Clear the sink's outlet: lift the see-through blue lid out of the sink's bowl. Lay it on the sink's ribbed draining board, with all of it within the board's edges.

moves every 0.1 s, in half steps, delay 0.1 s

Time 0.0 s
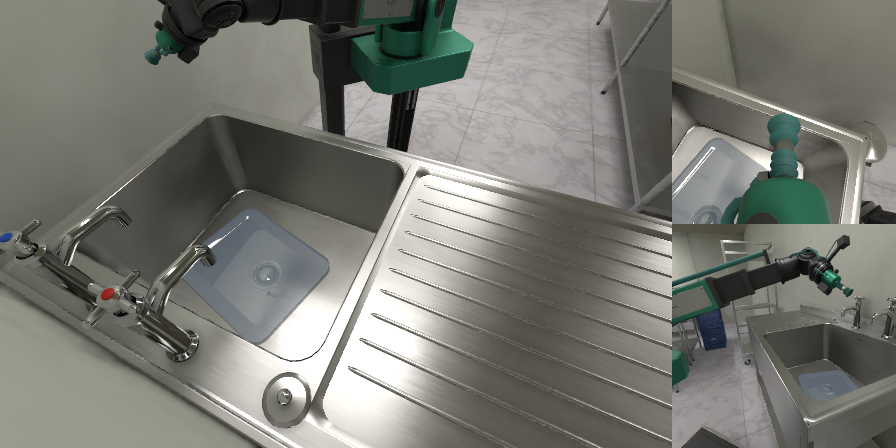C552 R417561395417552519499465594040e472542405

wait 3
R500502500e500500500
hold
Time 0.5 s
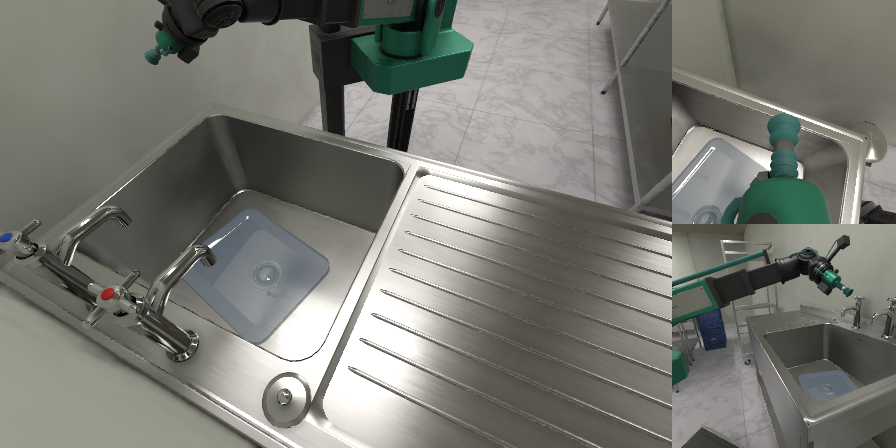C552 R417561395417552519499465594040e472542405

Re500498500
Re500498500
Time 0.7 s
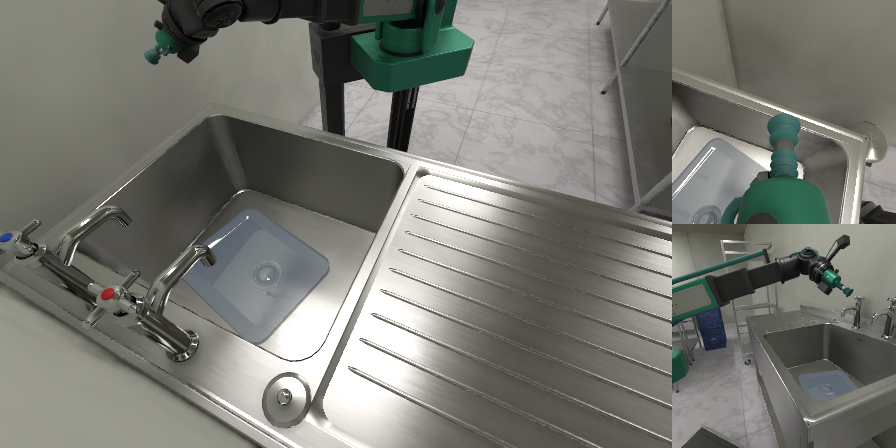C552 R417561395417552519499465594040e472542405

Re502494500
Re500498500
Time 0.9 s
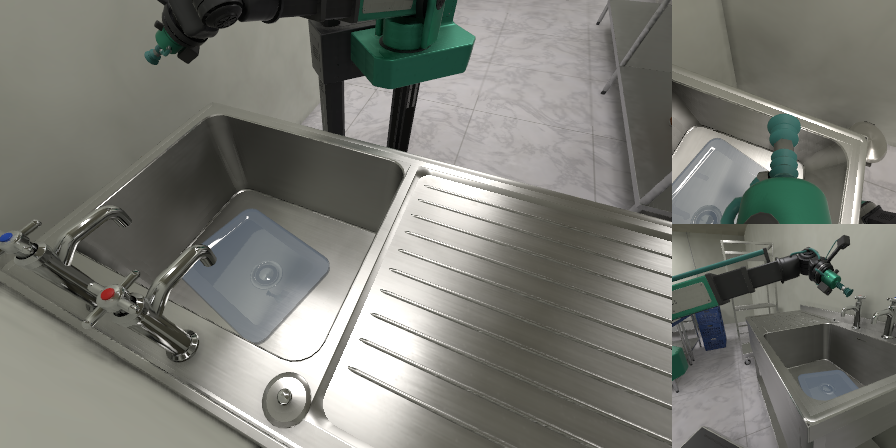C552 R417561395417552519499465594040e473541405

Re500496500
Re500494500
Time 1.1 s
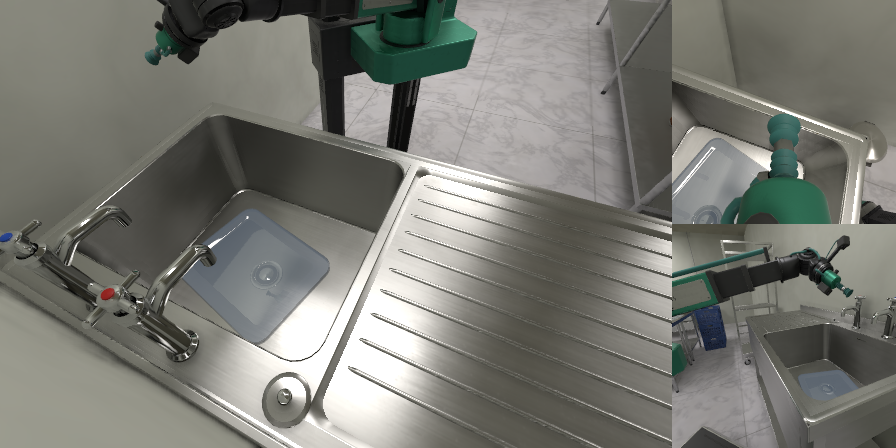C552 R417561395417552519499465594040e473541405

Re500494500
Re500494500
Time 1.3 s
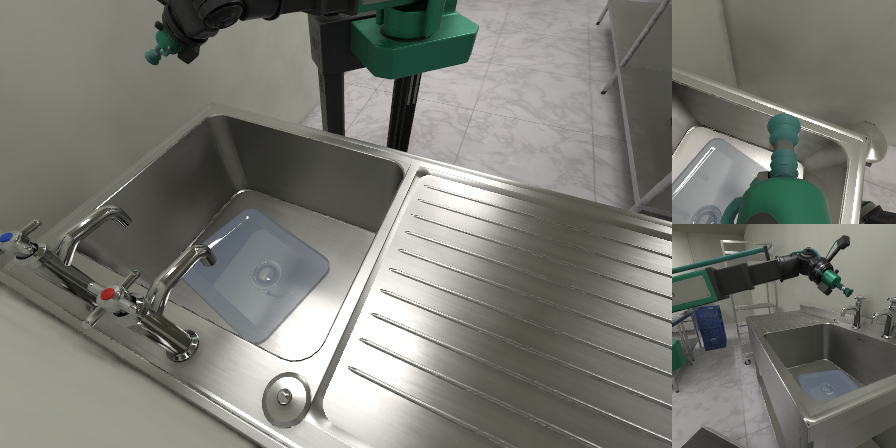C552 R417561395417552519499465594040e473540405

Re500494500
Re500494500
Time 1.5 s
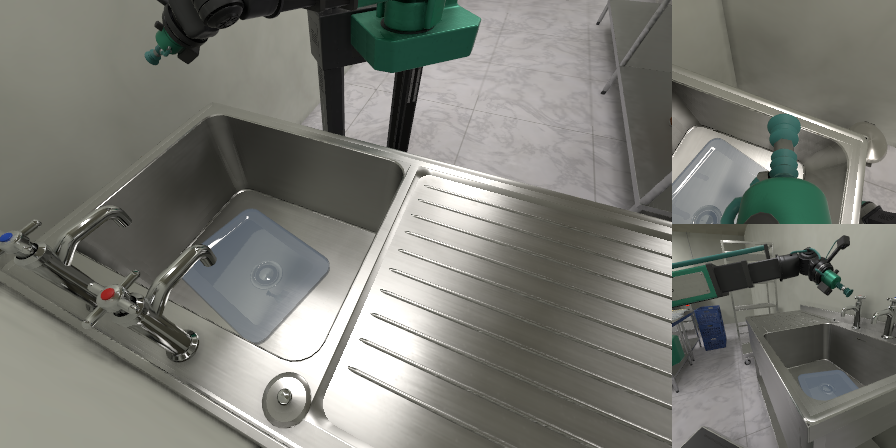C552 R417561395417552519499465594040e473539405

Re500494502
Re500494500
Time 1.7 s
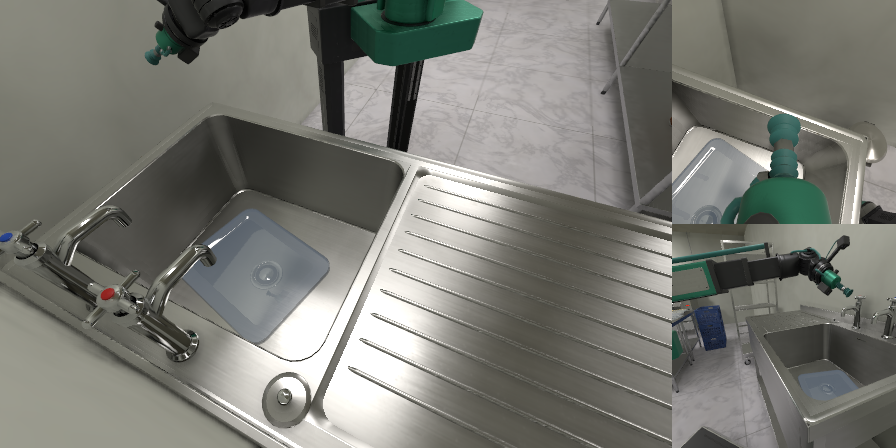C552 R417561395417552519499465594040e473539405

Re500494500
hold
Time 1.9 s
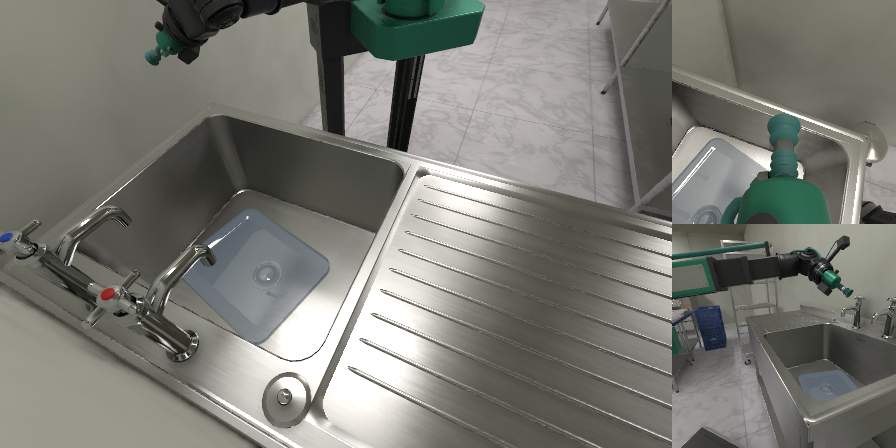C552 R417561395417552519499465594040e473538405

R500498500e500496500
Re500494500
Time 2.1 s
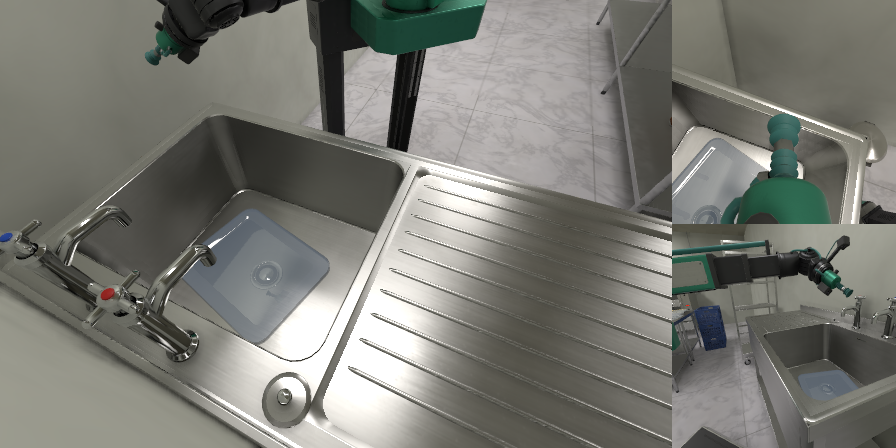C552 R417561395417552519499465594040e473537405

hold
hold
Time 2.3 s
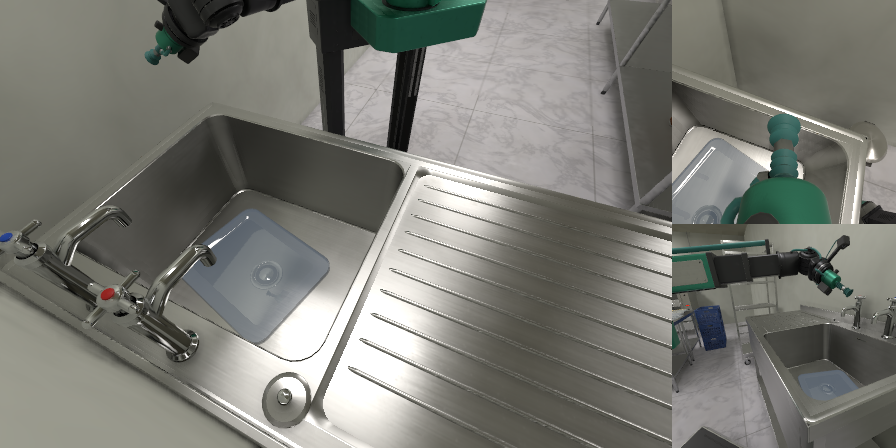C552 R417561395417552519499465594040e473537405

hold
hold
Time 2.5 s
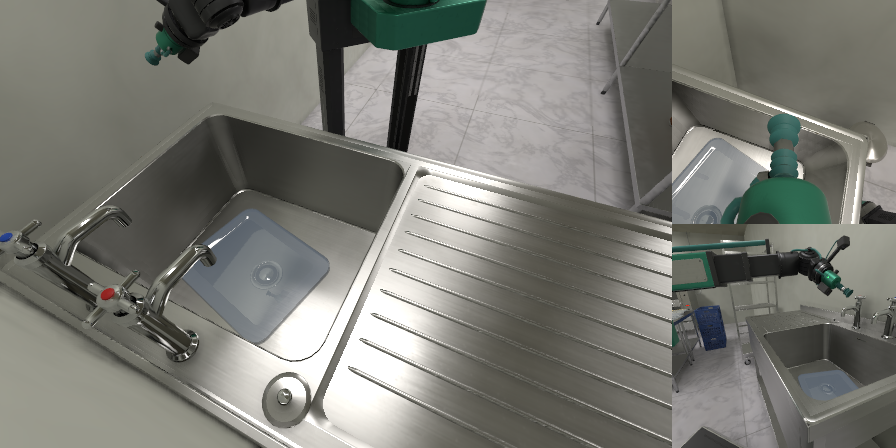C552 R417561395417552519499465594040e473537405

hold
R505514494500500498500
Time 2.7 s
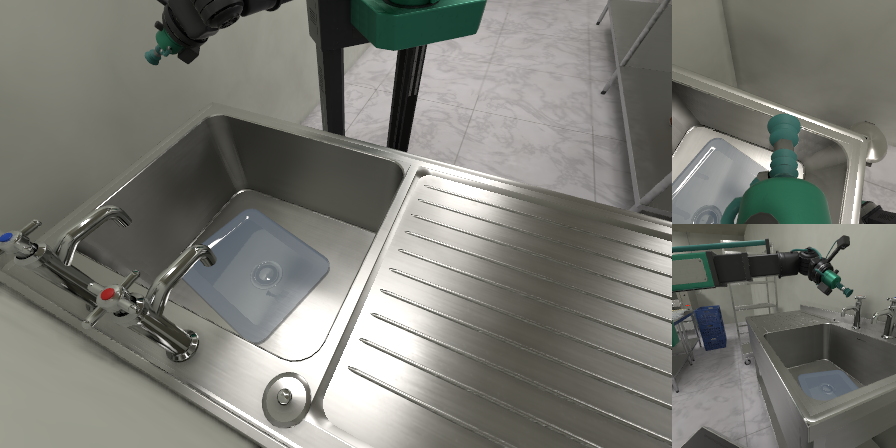C552 R417561395417552519499465594040e473537405

R507532487499500494500
R512554477497500490500
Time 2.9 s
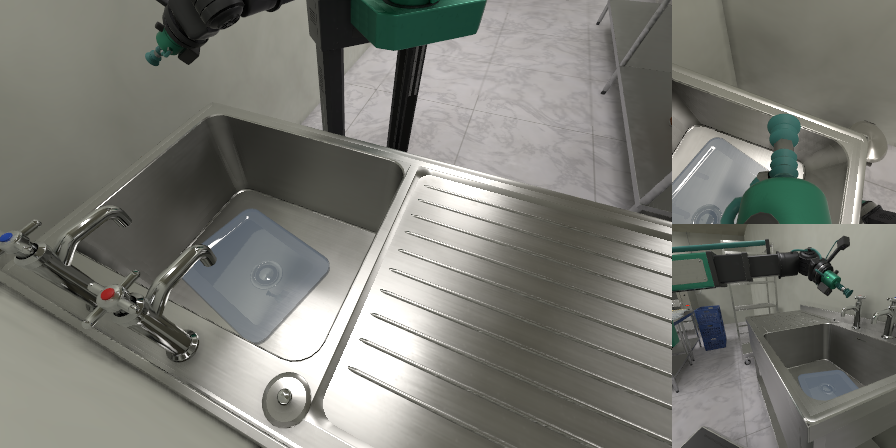C552 R418562395417553519499465594040e473538405

R517576470496500483500
R520590464496500478500
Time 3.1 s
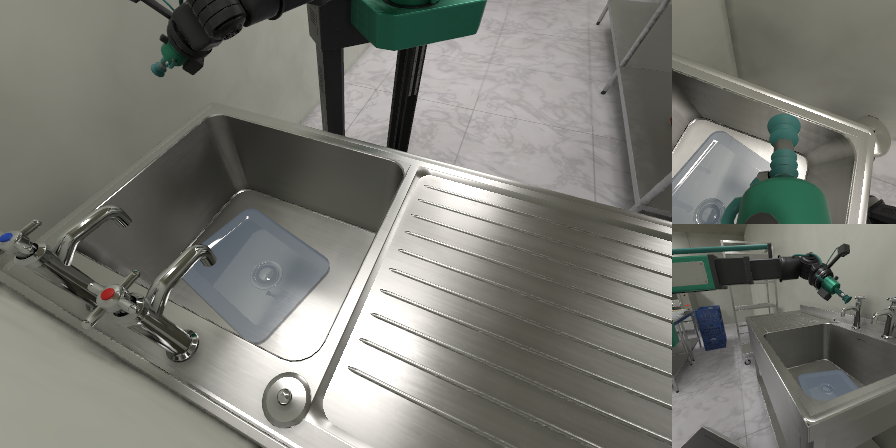C552 R419568392419556518498466594040e473541403

R520594462494500475500
R520594464493500473500
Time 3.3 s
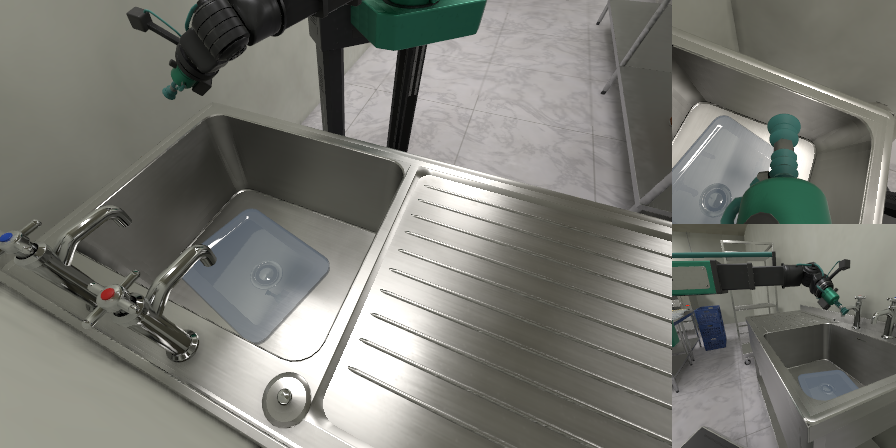C552 R421578388424563517495468595040e473547400

R522598462493500469500
R522596462494500465500
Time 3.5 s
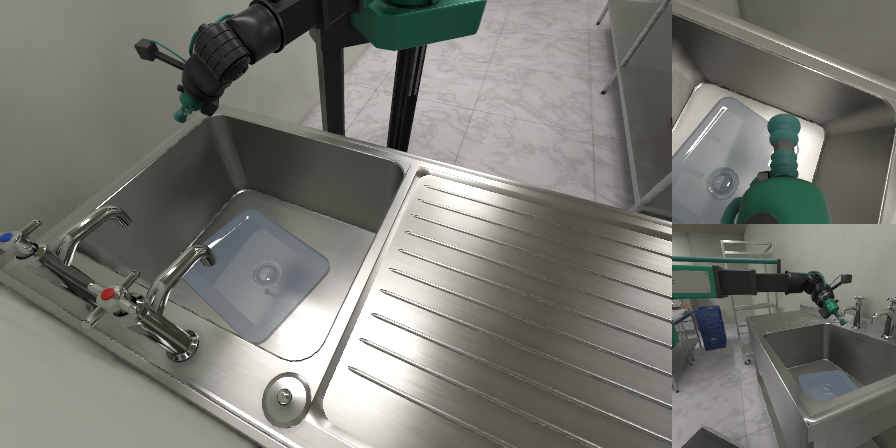C552 R423588384430570516492471595040e472552397

R522592462494500465500
R522596462492500465500
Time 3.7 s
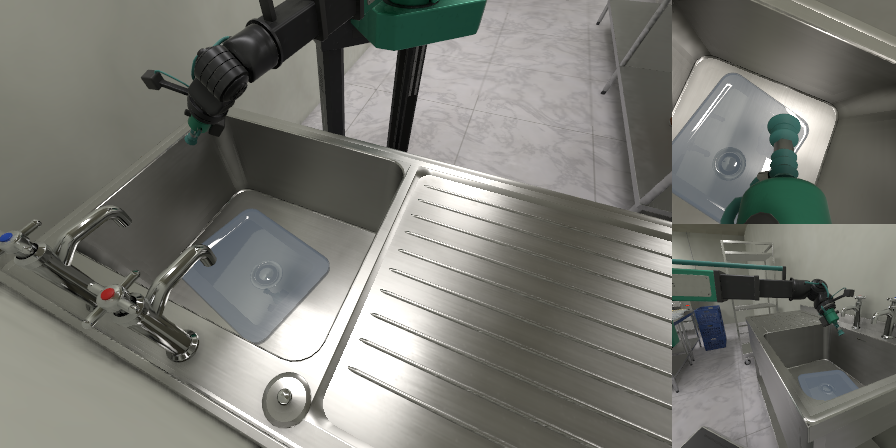C552 R425599380440579514489474596040e469558393

R522596462492500465500
R520596464494500465500
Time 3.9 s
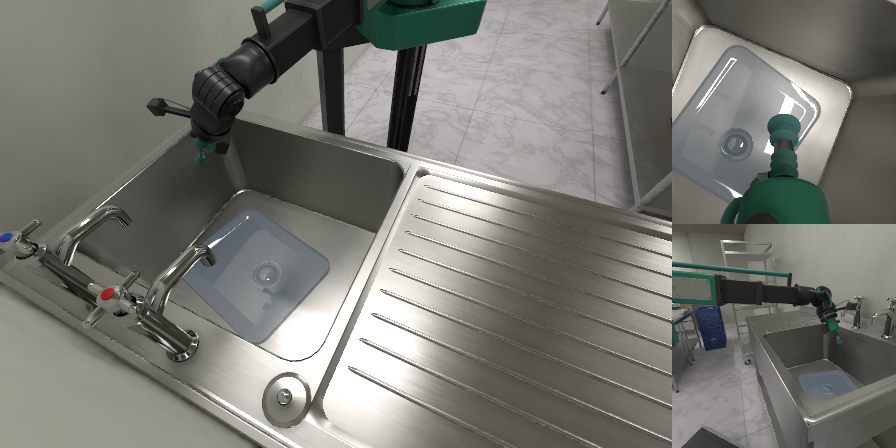C552 R428609376450586511486479597040e467564390

R520596466493500467500
R520598466491500467500
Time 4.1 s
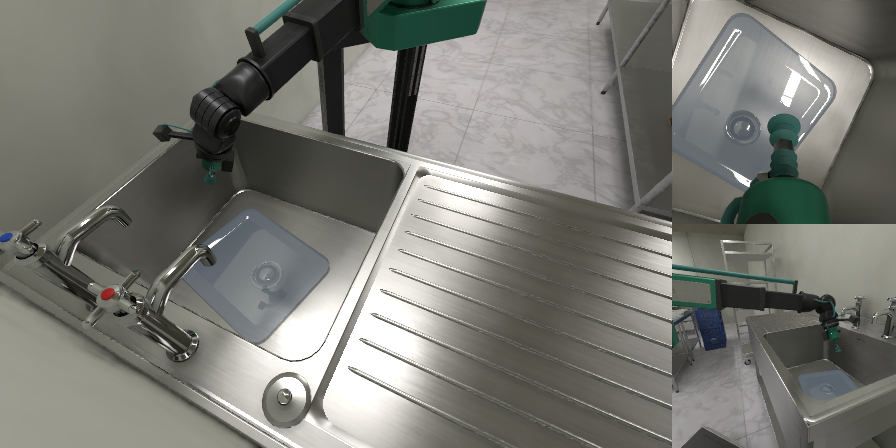C552 R430620372462592509483483597040e463571387

R519598468493500469500
R517598468493500469500
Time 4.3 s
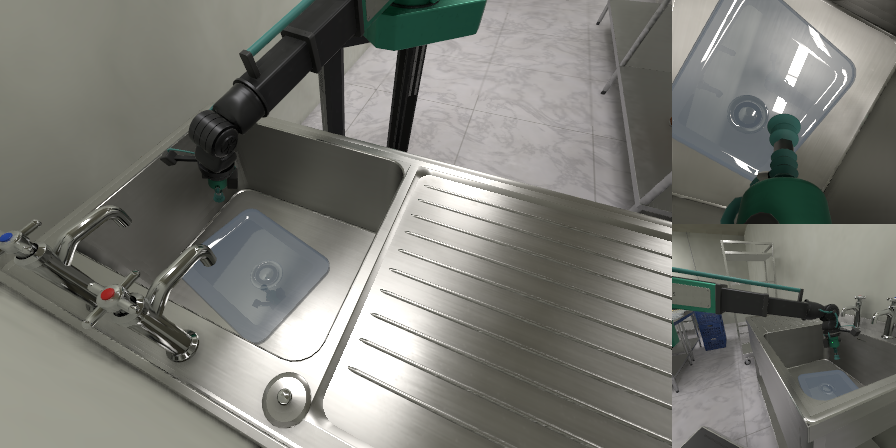C552 R432631368473596506482489598040e460579384

R517600470493500471500
R517600472494500477500
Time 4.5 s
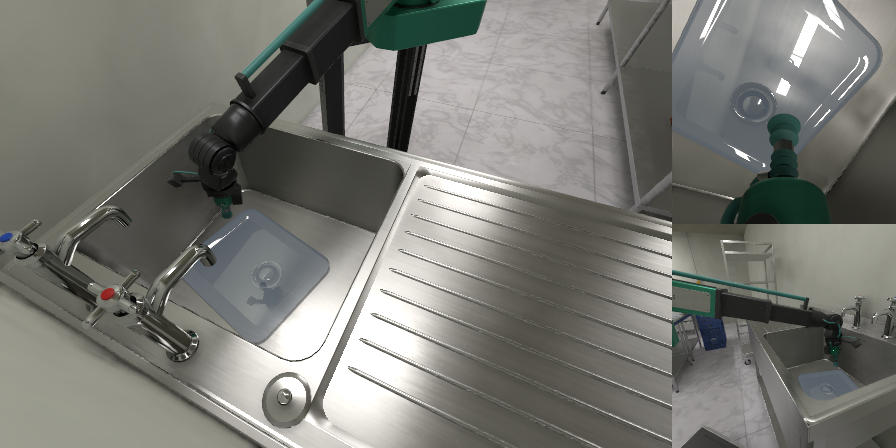C552 R434641364485599504481493598040e456587382

R517600474496500481500
R513598475497500488500
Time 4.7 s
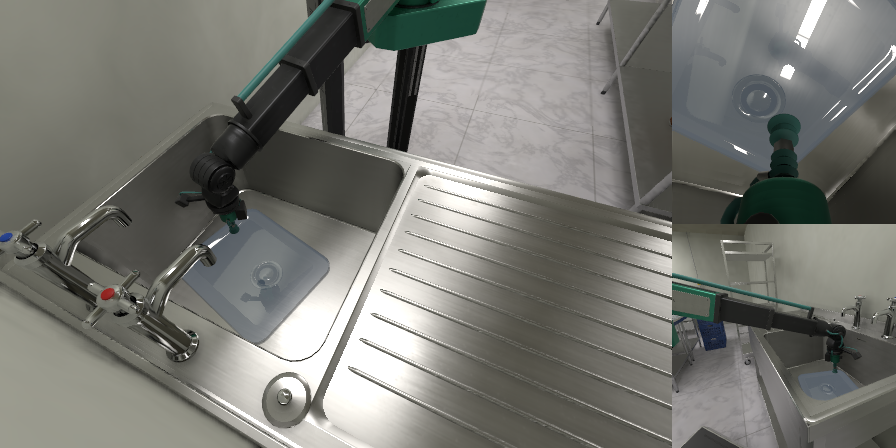C552 R436653361494600502480497598040e454597379

R510598479499500494500
R507584487
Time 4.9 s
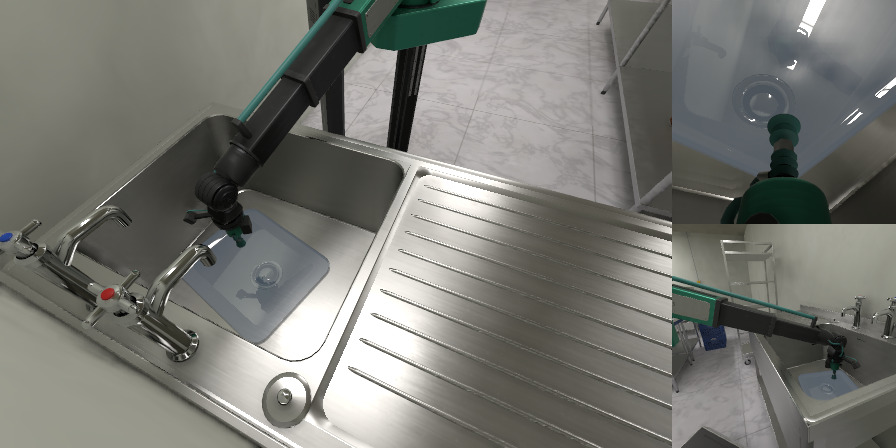C552 R437664359499600500480499598040e452607377

R505568492
R502548496
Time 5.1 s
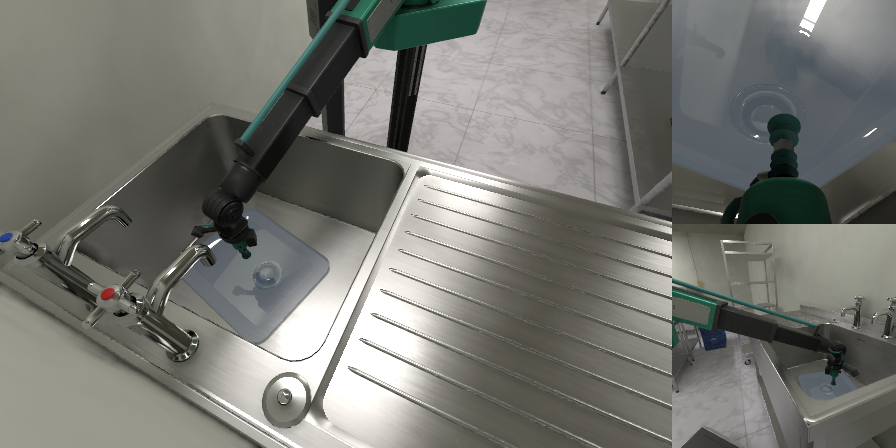C552 R438673357500600500480500598040e453615375

R502534500
R500516500
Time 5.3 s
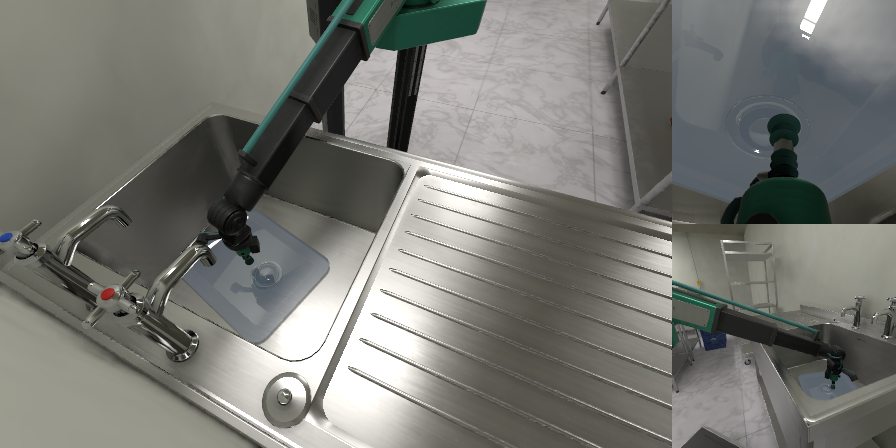C552 R439679356500600500480500598040e453621374

hold
hold
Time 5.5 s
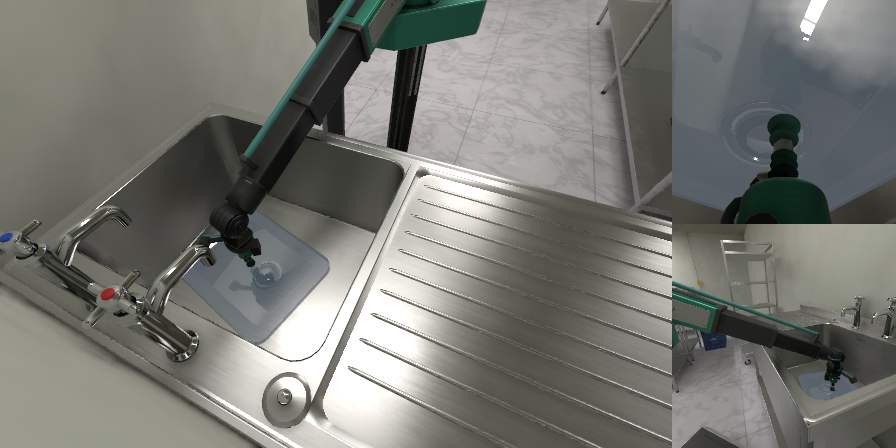C552 R439681356500600500480500598040e453622374

hold
R500502500500500498460
R500506500
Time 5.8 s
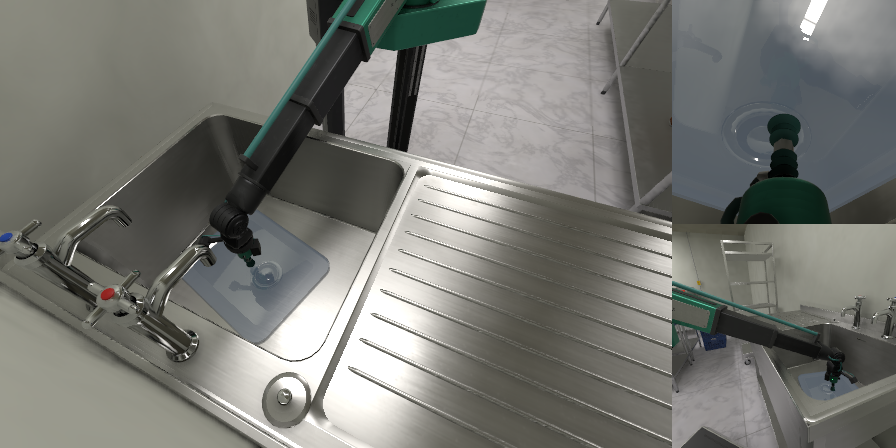C552 R439681356500600500480500598040e453622374

R500510500
R500512500
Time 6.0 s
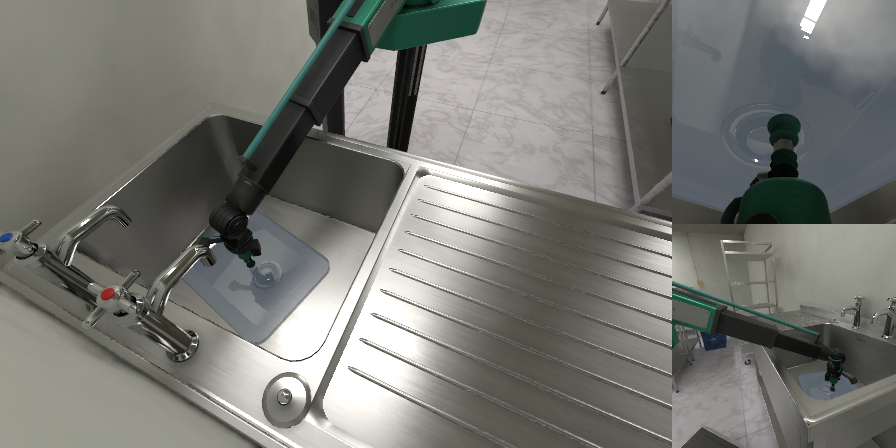C552 R439682356500600500480500598040e452623374

R500512500
R500512500
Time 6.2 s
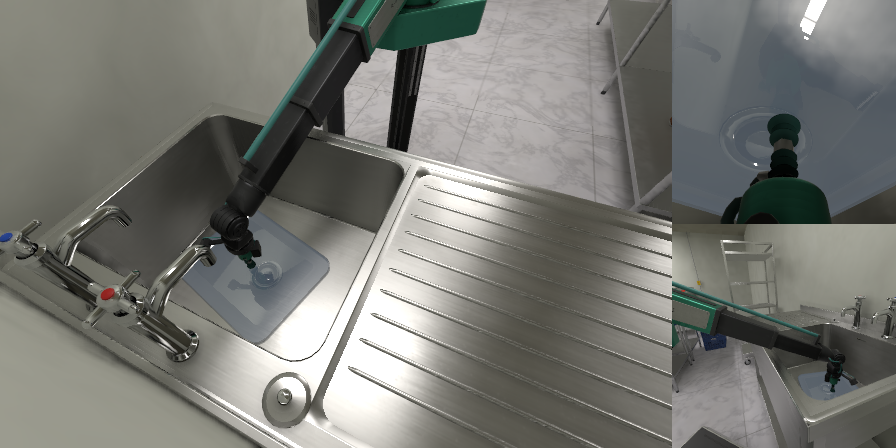C552 R439684356500600500480500598000e452624374

R500510500
R500496500
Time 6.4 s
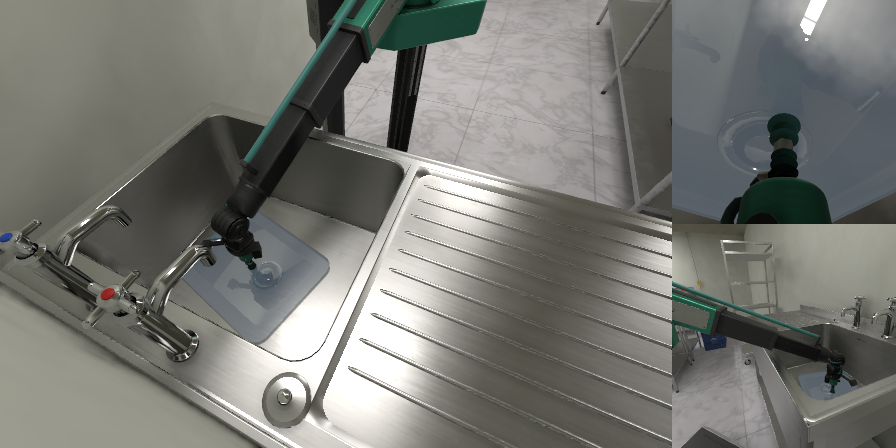C552 R439685356500600500480500598000e452626374

hold
hold
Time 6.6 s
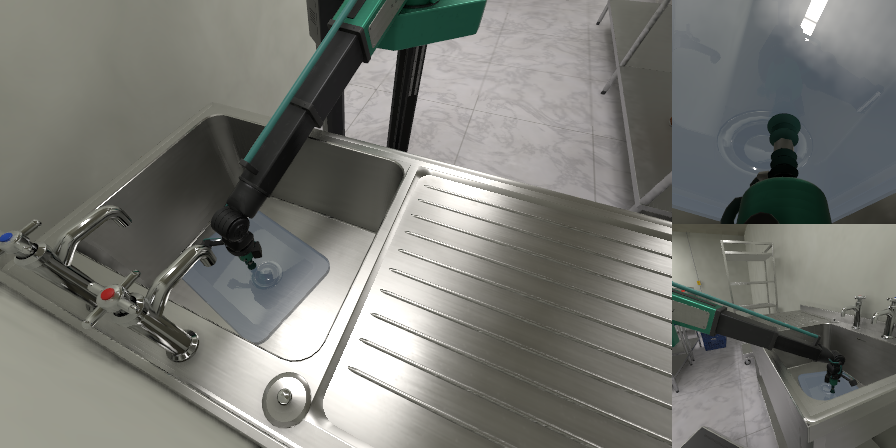C552 R439685356500600500480500598000e452625374

hold
hold
hold
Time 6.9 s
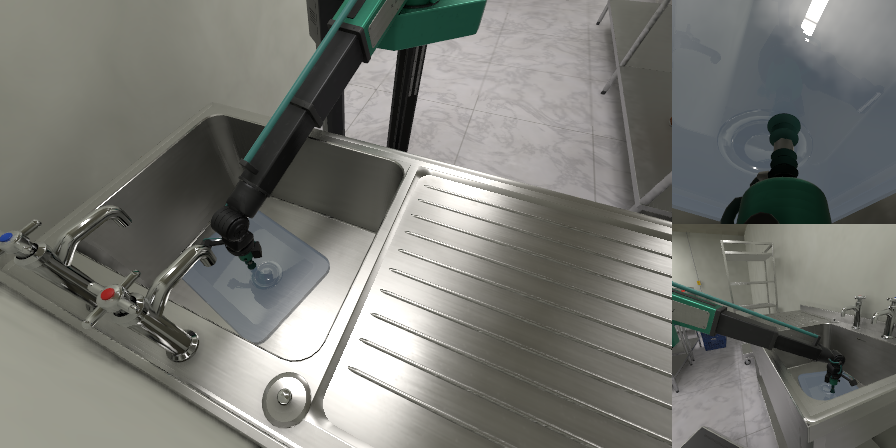C552 R439684356500600500480500598000e452625374

R500480500
R502458500
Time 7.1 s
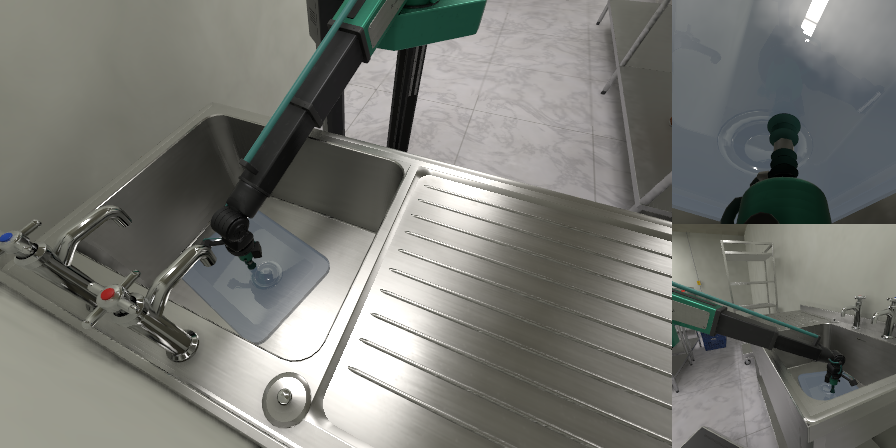C552 R439684356500600500480500598000e452625374

R510432501500498500500
R518412502500494500500
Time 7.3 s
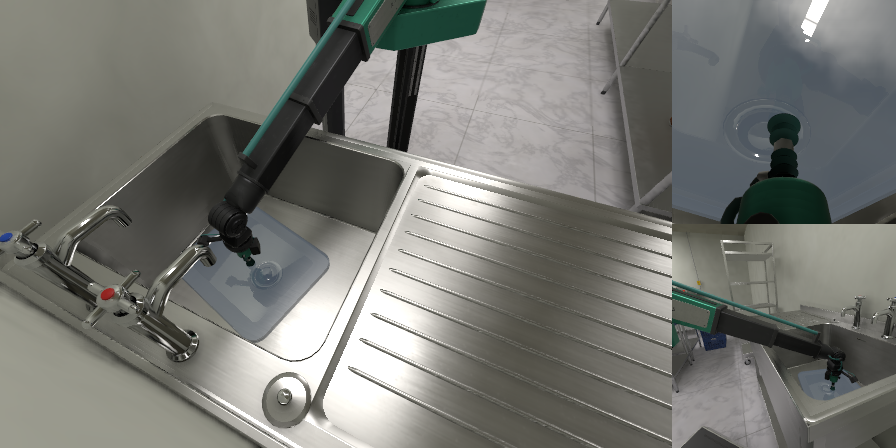C552 R439679356500600500480500598000e452621374

R530396503500492500500
R538396506500494500500
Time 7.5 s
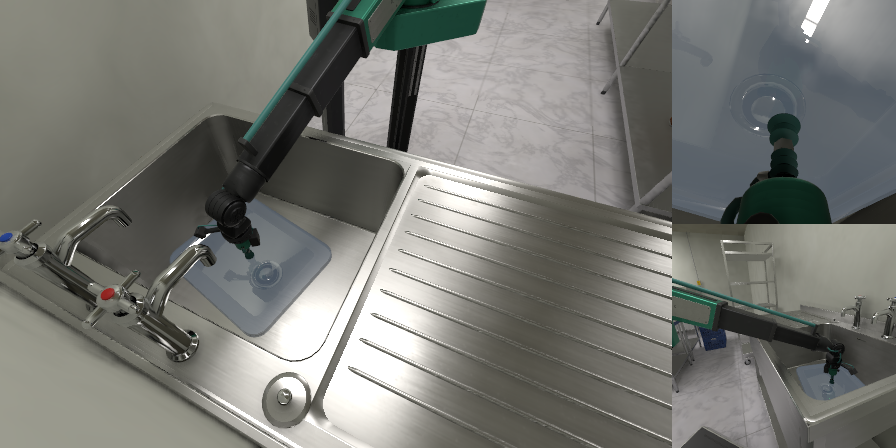C552 R441668357500600500477500597000e454613375

R540396506500492500500
R540396504500490500500
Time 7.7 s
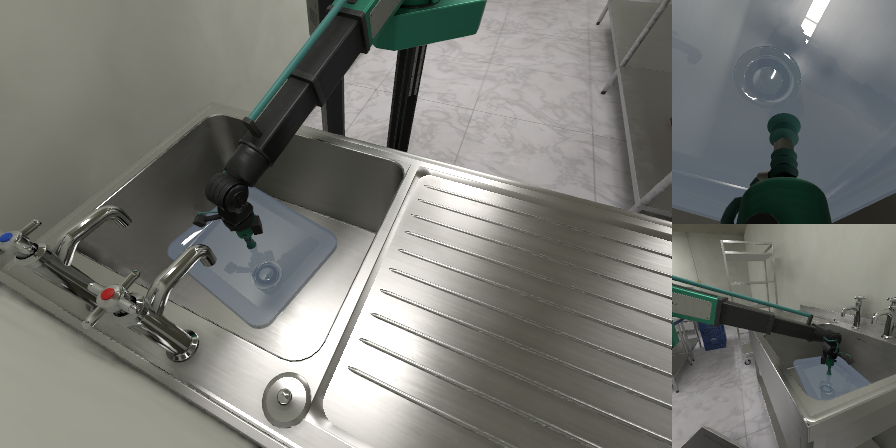C552 R446657357500600500475500597000e458603376

R540396504500490500500
R542396504500490500500
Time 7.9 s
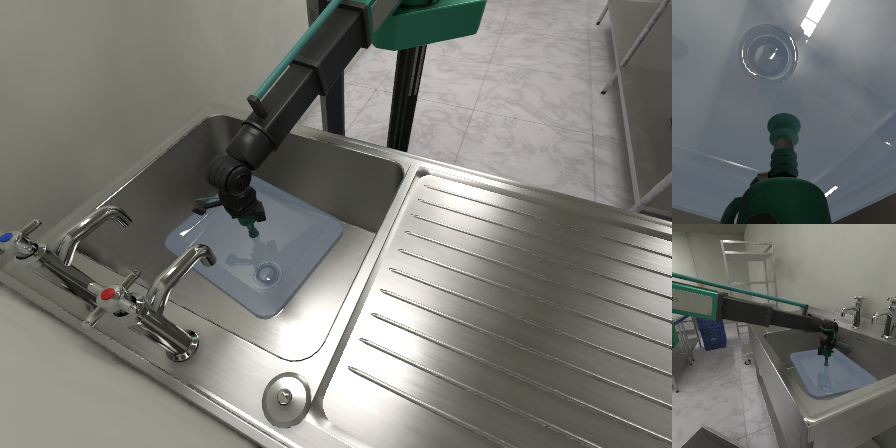C552 R450645358500600500471500596000e463592377

R542396504500490500500
R540398504500490500500
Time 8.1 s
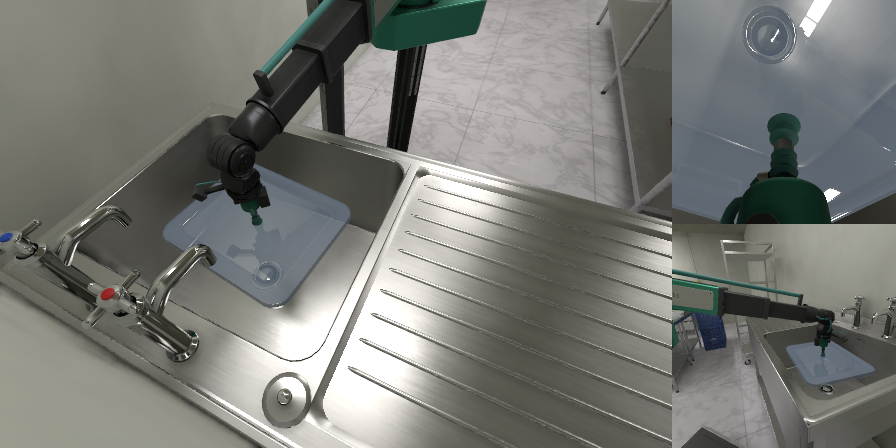C552 R455634358500600500467500595000e467582378

R544402500500492500500
R553404495500492500500
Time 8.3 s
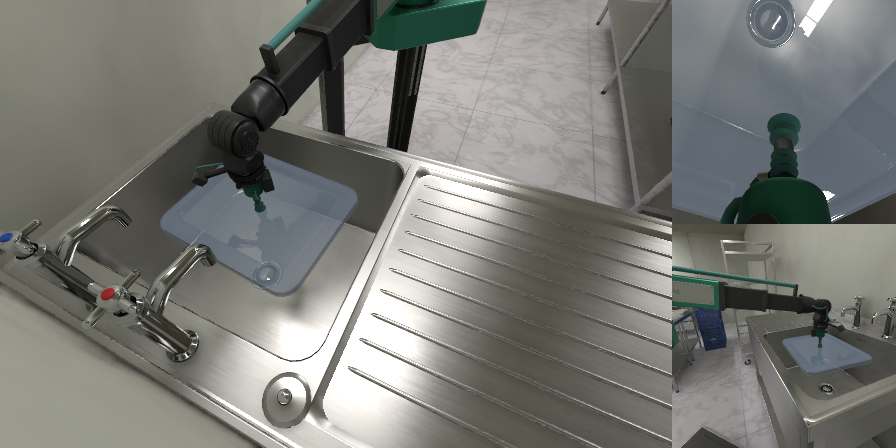C552 R459623358500600500464500593000e471572379

R564416486500492500500
R577430474500492500500
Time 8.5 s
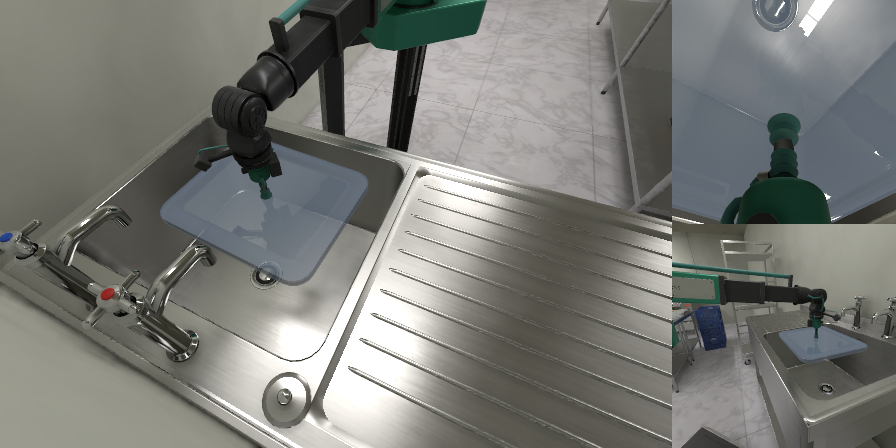C552 R465612358500600500461500592000e477563379

R586446461500492500500
R589462455
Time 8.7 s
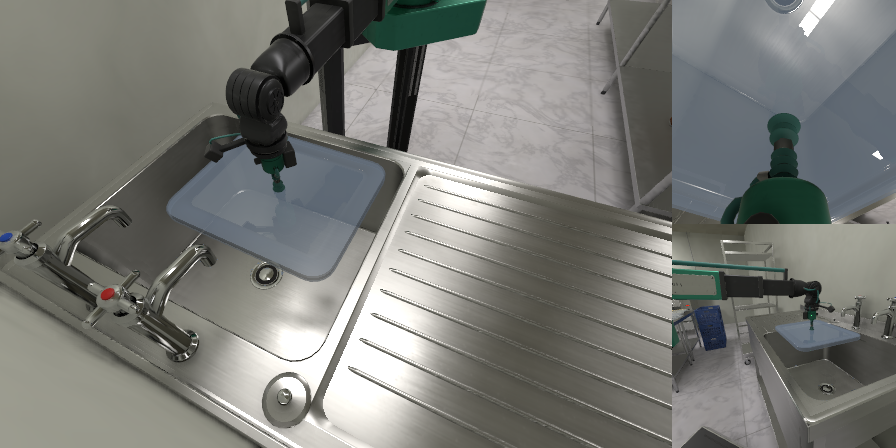C552 R474605354499600500459499591000e484556377

R594472449500498498500
R596482447
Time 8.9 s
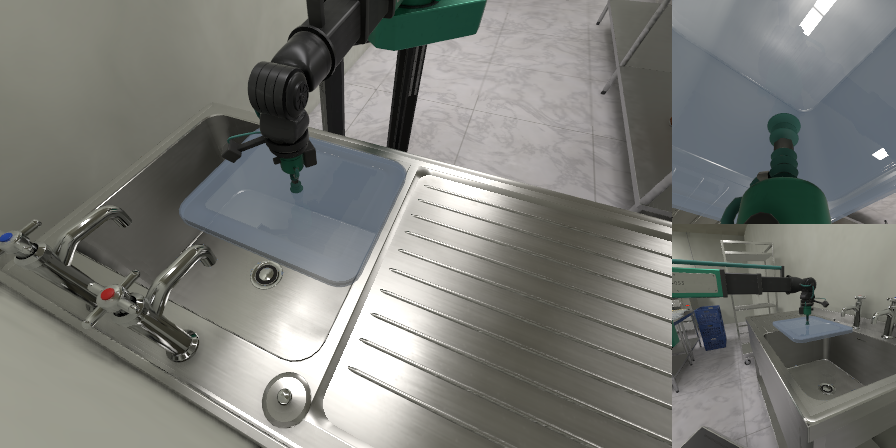C552 R484602349499600500457499590000e493552373

R596490444
R596494442
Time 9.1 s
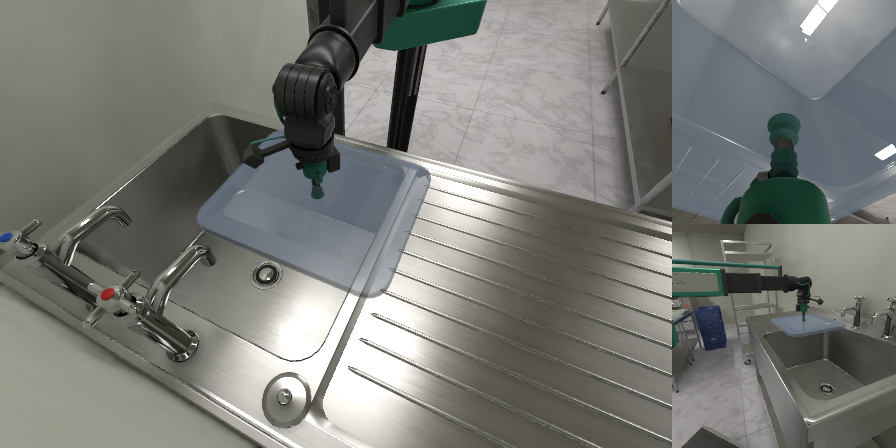C552 R495600343500600501457499590000e501551367

R594496441
R592498441
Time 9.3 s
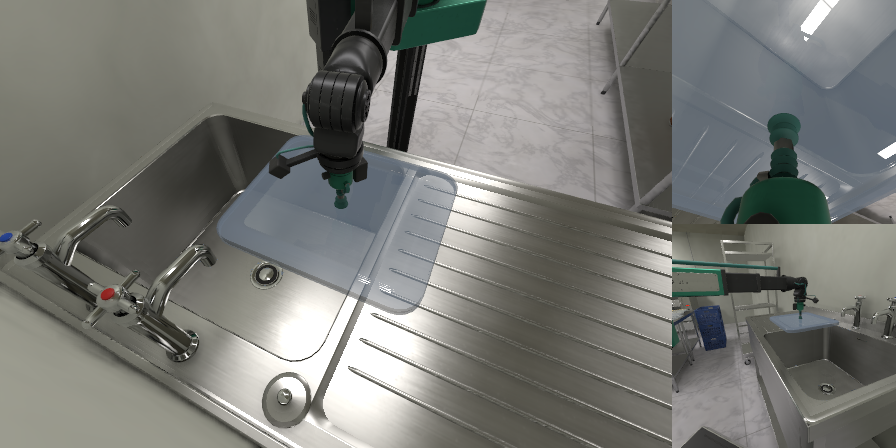C552 R505600336500600501457499590000e510550361

R592500443
R594500441
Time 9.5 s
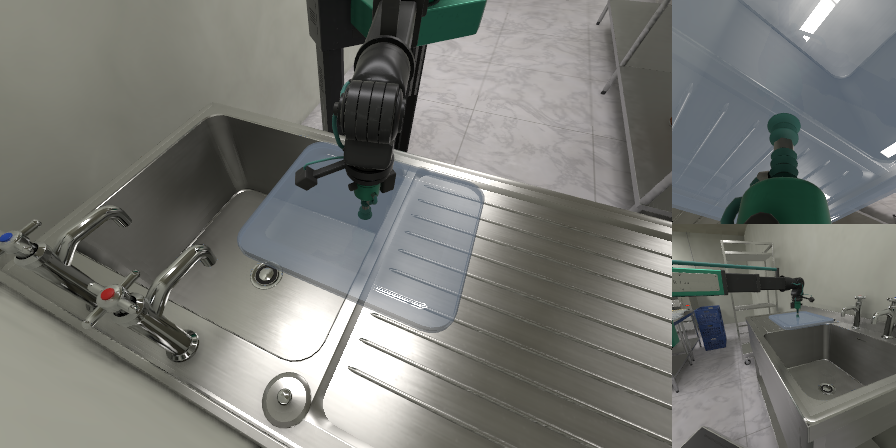C552 R515600330500600501457499590000e519550355

R596498442
R592498443
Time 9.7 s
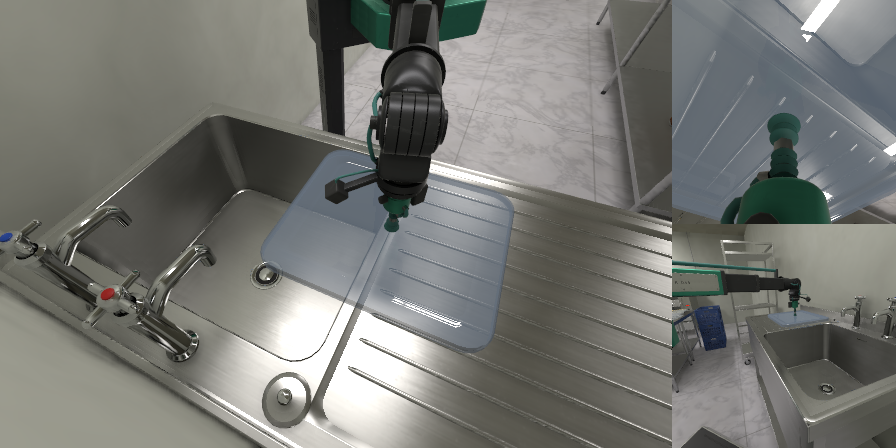C552 R526600323500600501457499590000e528550349

R594498441
R594500441
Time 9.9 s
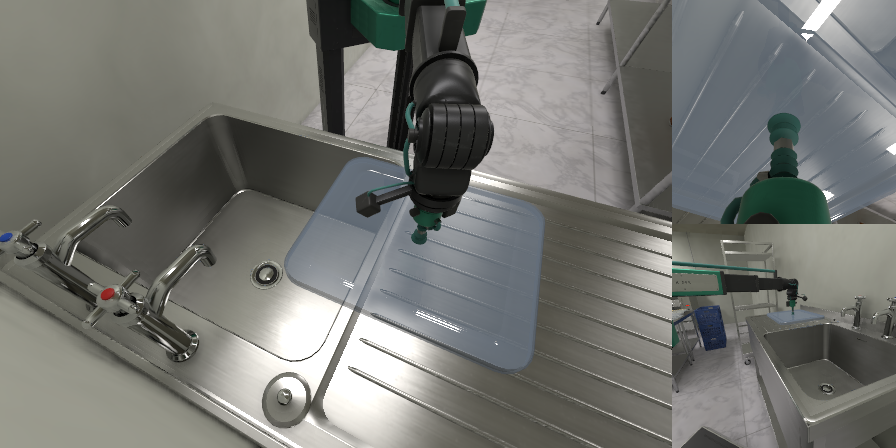C552 R536600317500600501457499590000e536550343

R594500441
R592500443
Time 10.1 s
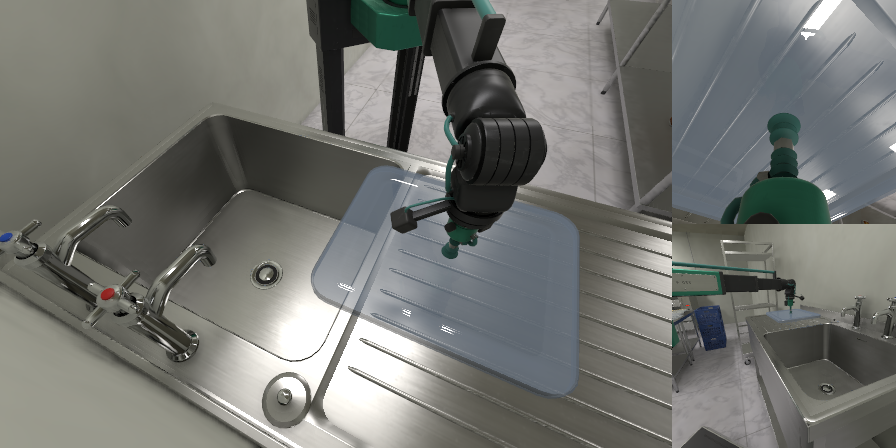C552 R547600310500600501457499590000e546550336

R594504443
R592512443
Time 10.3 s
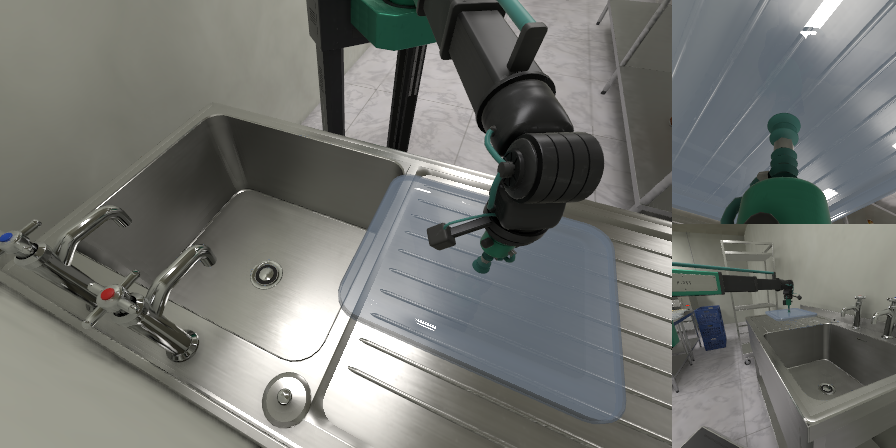C552 R557600304500600501457499590000e554550330

R590524443
R580534450
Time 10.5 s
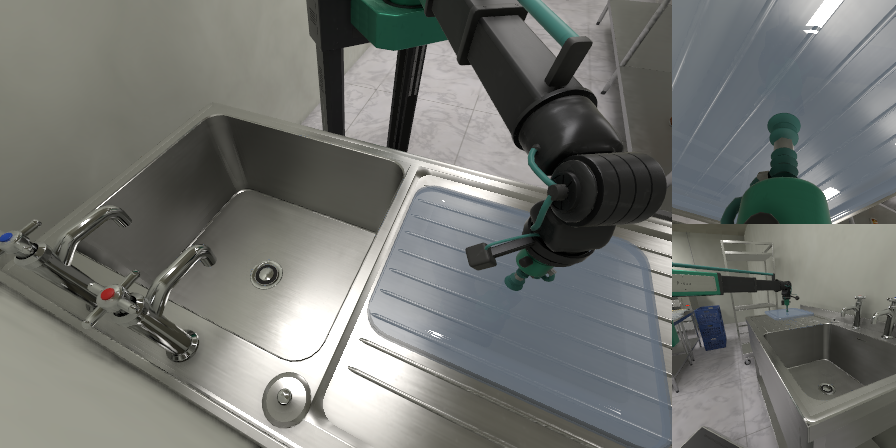C552 R567602297500600501457499590000e563552324

R558542464
R532544479
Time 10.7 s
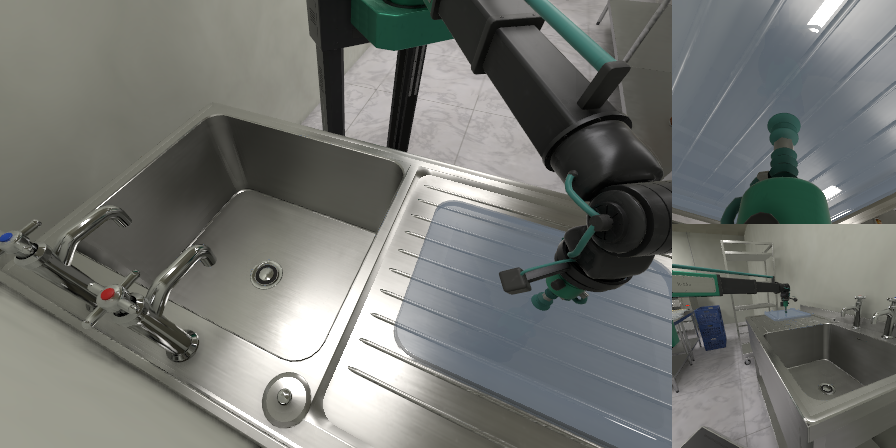C552 R575606292500600501457499590000e572555318

R515538491
R504528498
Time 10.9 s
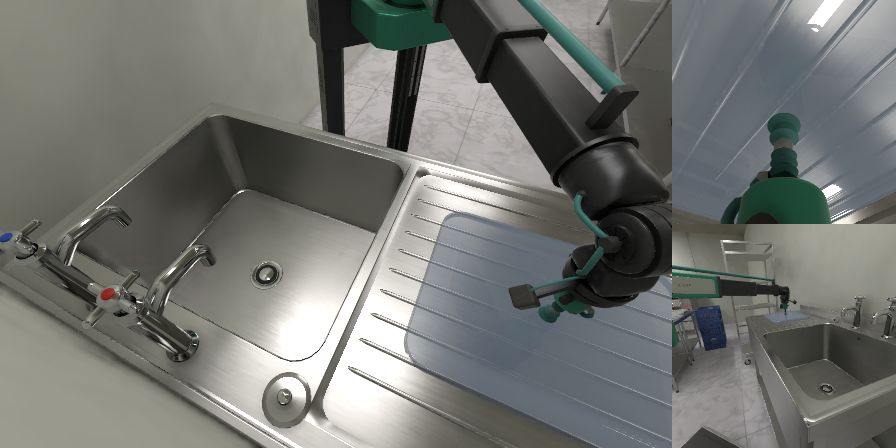C552 R578611290500600501457500590000e575560315

R500520502
R498514500
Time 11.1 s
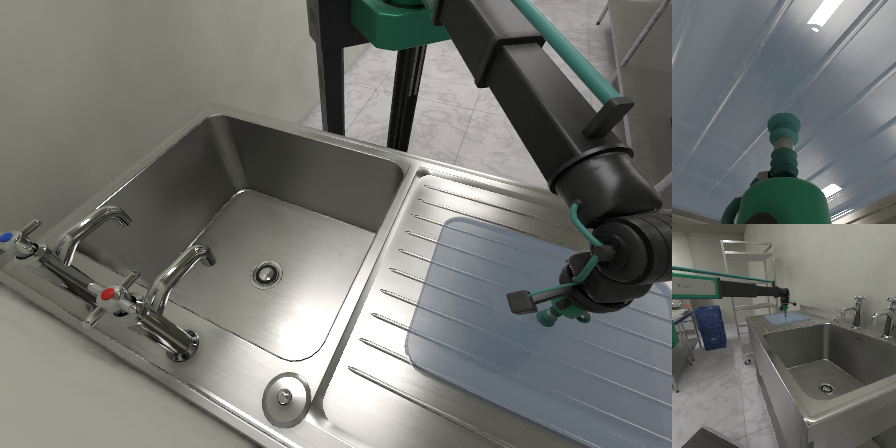C552 R578614290500600500457500590000e576563315

hold
R500502500
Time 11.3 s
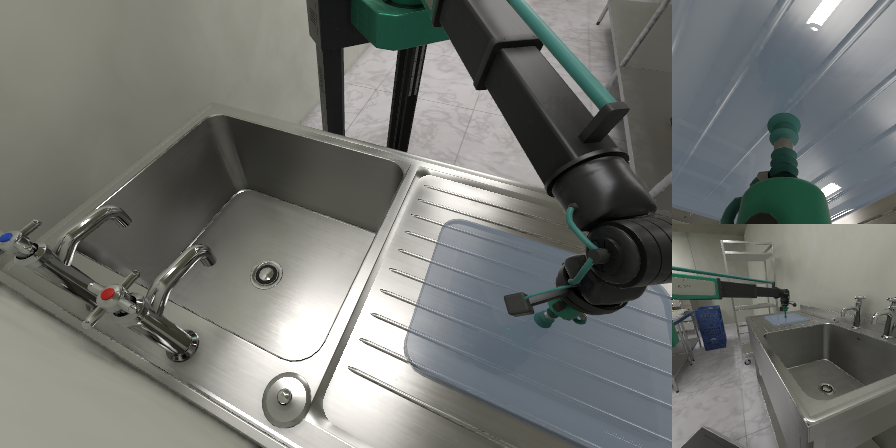C552 R578615290500600500457500590000e576564315

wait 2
R500502500500500500530
hold
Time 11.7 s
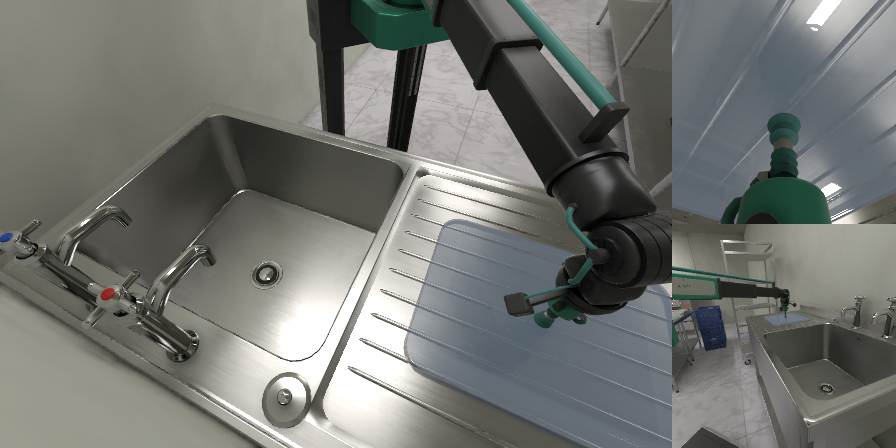C552 R578615290500600500457500590000e576564315

hold
hold
